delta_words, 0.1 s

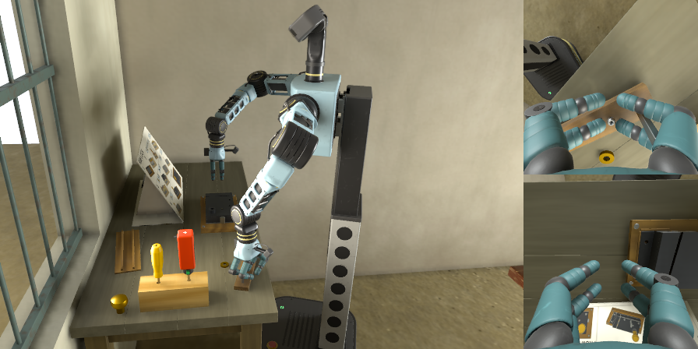R -173 730 1644, -1 100 1, 13 1 -99, 28, tips 19 -22 131, 19 22 131, -19 22 131, -19 -22 131. L -18 818 1066, 7 100 -6, -62 0 -79, 12, tips 19 14 109, 19 -14 109, -19 -14 109, -19 14 109. Base. Camera 830, 1 40 92, 100 -2 0

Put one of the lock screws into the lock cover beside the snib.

R right 0 open 1t500499500i500500500m500500500r500500500 L near 1 tipaway 0t500500500i500500500m500500500r500500500 B500500500
